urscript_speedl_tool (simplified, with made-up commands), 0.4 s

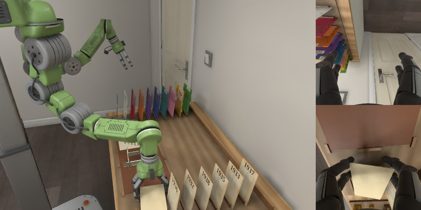R -35 681 600, 1 100 -9, 98 1 19, 67, tips 18 -41 147, 18 41 146, -18 45 147, -18 -44 147. L -204 431 1416, 41 91 11, -26 0 97, 126, tips 18 79 144, 18 -79 144, -18 -79 144, -18 79 144. Base. Camera 719, -1 46 89, 100 1 0

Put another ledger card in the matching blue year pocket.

right: speedl(in_tool([-0.004, -0.041, -0.003, -0.01, 0.00, -0.17]), a=5)
right: rq_move(123)
right: set_thumb([0.000, 0.000, 0.000])
right: set_index([0.000, 0.000, 0.000])
right: set_middle([0.000, 0.000, 0.000])
right: set_ring([0.000, 0.000, 0.000])
left: speedl(in_tool([0.000, 0.000, 0.000, 0.00, 0.00, 0.00]), a=5)
left: rq_move(0)
left: set_thumb([0.000, 0.000, 0.000])
left: set_index([0.000, 0.000, 0.000])
left: set_middle([0.000, 0.000, 0.000])
left: set_ring([0.000, 0.000, 0.000])
set_base([0.000, 0.000, 0.000])
